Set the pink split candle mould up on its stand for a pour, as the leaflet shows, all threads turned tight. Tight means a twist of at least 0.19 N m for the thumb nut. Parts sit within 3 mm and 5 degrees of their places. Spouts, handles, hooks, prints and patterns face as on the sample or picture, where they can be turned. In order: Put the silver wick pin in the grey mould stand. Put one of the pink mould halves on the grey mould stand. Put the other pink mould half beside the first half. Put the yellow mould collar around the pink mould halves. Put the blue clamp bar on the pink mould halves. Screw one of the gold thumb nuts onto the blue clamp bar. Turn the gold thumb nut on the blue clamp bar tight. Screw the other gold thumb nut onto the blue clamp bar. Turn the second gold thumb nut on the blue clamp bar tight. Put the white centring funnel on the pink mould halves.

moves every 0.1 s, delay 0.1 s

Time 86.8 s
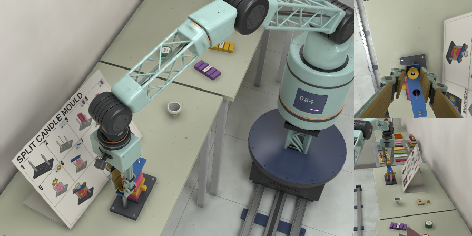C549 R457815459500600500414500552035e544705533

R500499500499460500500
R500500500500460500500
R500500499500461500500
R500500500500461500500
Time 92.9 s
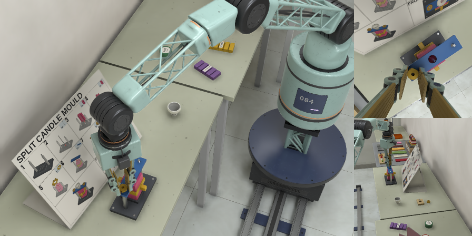C549 R456815459500600500596500527026e545704533

R501500500500539500500
R501500500500539500500
R501500500500540500500
R501500500500540500500
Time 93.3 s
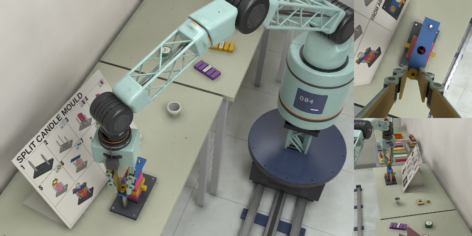C549 R456815459500600500594500467026e545704533

R501500500500537500510
R501500500500523500509
hold
hold
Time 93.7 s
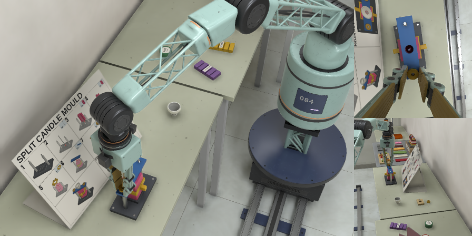C549 R457815459500600500577500436037e545704533

hold
hold
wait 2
R499500500500483500500
R499500500500466500500
